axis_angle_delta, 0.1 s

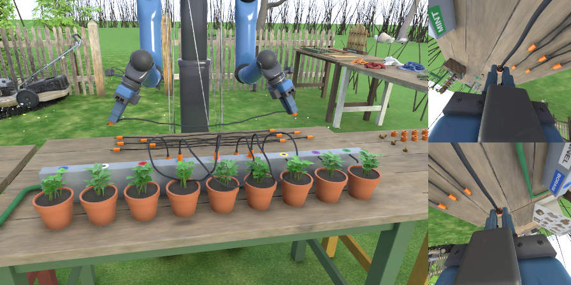R 475 -356 170, 8 -49 -87, 96 -20 20, 14. L 460 316 169, 14 50 -85, -92 -26 -30, 14. Base. Camera 1506 -200 518, -90 18 -40, 18 98 2

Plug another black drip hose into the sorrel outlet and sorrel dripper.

right position: 2.0 -1.7 3.2; rotation: 0.77 -0.47 -0.42 8.4; gripper: 0.0
left position: 0.6 -2.0 3.2; rotation: -0.68 -0.63 0.37 9.5; gripper: 0.0
base: 0.0 0.0 0.0
